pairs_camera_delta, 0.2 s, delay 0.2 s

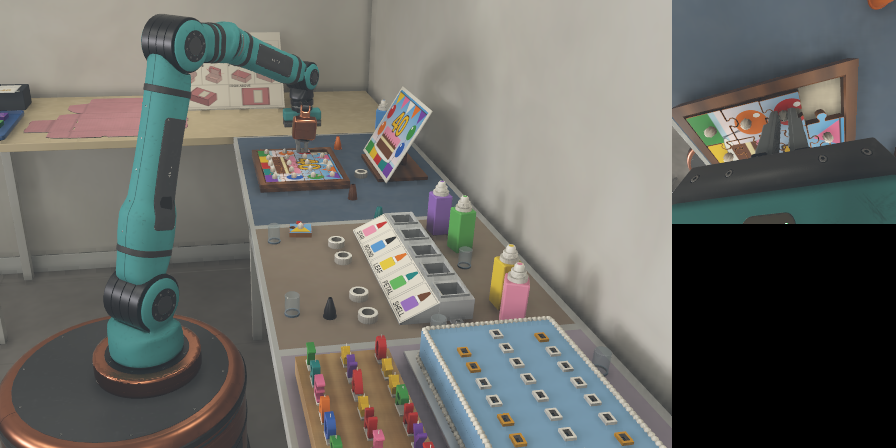R -104 -233 2126, -2 91 41, 99 -5 15, 12. Base. Camera 710, 2 -91 -41

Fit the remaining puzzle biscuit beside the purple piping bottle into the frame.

position x=+0 y=+1 z=+1 grip=+17 | base forward=+0 left=+0 turn_left=+0.0
